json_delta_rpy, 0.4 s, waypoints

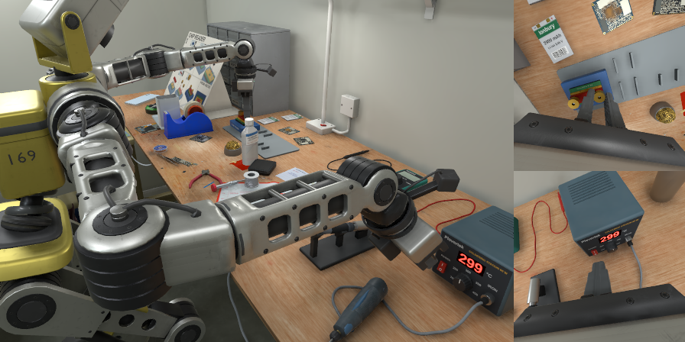R 456 -562 69, 63 -11 -77, -17 -99 0, 0. L 554 225 65, 1 -1 -100, -52 -85 0, 19. Base. Camera 9 -834 460, 43 78 -46, 87 -49 -2

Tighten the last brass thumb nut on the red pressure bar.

{"right": {"position": {"x": 0.2, "y": 0.2, "z": 0.3}, "rotation": {"roll": 0.0, "pitch": 0.4, "yaw": 0.4}}, "left": {"position": {"x": -0.3, "y": 0.9, "z": 0.6}, "rotation": {"roll": 0.2, "pitch": 0.3, "yaw": -51.9}, "grip": 0.12}, "base": {"forward": -0.4, "left": 0.0, "turn_left": 0.0}}
